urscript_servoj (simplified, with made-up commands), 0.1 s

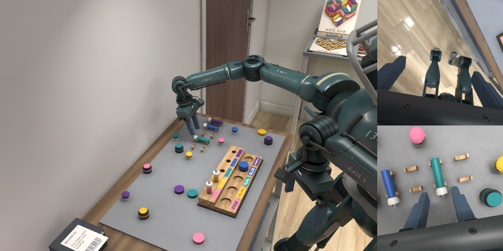R joints 96 64 -113 56 -69 93 31, 440 -530 69, -23 20 -95, 67 74 0, 38. L joints 117 43 -89 111 116 -101 71, 376 153 287, 0 0 -100, 0 -100 0, 110. Torso joints 384. Base. Camera 780 639 913, -22 -80 -56, -96 28 -3
right: servoj([1.6820, 1.1190, -1.9732, 0.9711, -1.1958, 1.6191, 0.5350])
right: rq_move(168)
left: servoj([2.0451, 0.7461, -1.5470, 1.9395, 2.0262, -1.7590, 1.2420])
left: rq_move(0)
set_torso([0.384])
set_base([0.000, 0.000, 0.0000])

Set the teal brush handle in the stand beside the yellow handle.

right: servoj([1.6787, 1.1130, -1.9735, 0.9622, -1.1927, 1.6235, 0.5364])
